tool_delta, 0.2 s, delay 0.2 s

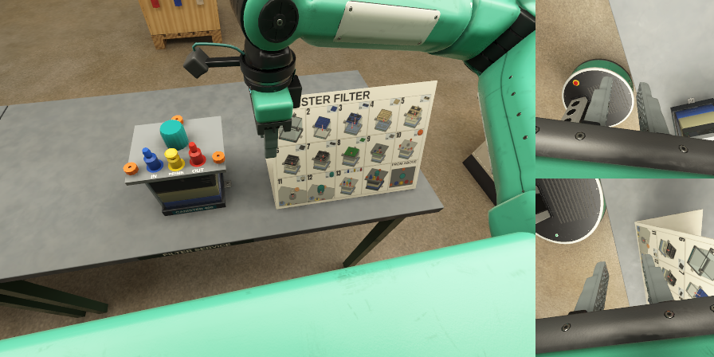R 1 323 297, 1 100 -1, -16 1 99, 38. L -559 321 172, 0 100 -1, 30 1 95, 28. Base. Camera 637, 0 83 56, 100 0 0

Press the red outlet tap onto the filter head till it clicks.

done
